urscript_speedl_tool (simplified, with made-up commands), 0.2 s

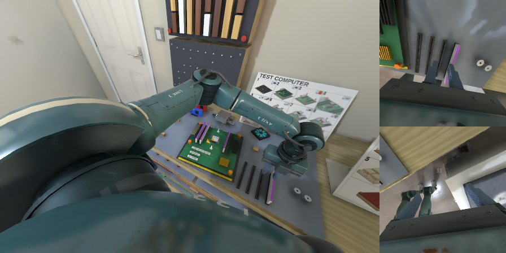R 503 329 -125, 0 100 0, 69 0 -72, 110. L 302 457 217, -1 100 1, 86 1 -51, 26. Base. Head 46 44. Camera 545, 0 70 71, 100 0 0

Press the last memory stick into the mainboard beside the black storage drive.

right: speedl(in_tool([0.000, 0.000, 0.000, 0.00, 0.00, 0.00]), a=5)
right: rq_move(0)
left: speedl(in_tool([-0.050, 0.097, 0.006, 0.00, 0.00, 0.06]), a=5)
left: rq_move(195)
set_base([0.000, 0.000, 0.00])
set_head([0.00, 0.00])
